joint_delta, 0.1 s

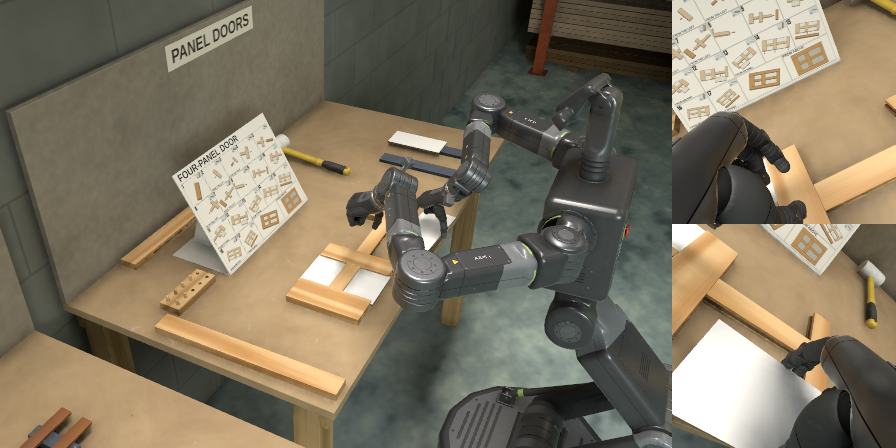R joints 100 19 -96 124 58 -98 110, 393 -15 70, 0 -2 -100, 99 -11 0, 86, tips 15 -3 125, 23 98 126, 6 98 125, -10 42 56, -22 42 51. L joints 96 49 -85 113 66 -67 73, 514 125 134, 1 -29 -96, -100 1 -1, 17, tips 15 -24 124, 15 -69 125, 6 -43 74, -10 -41 66, -22 -39 59. Torso joints 270. Base. Camera -36 1428 1100, 36 -74 -57, -89 -45 1

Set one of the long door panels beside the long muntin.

R484462484499474523496485t500514501i500494501m500492500r500500500l500500500 L499500499500499501500499t500500500i500500500m500500500r500500500l500500500 B500500500
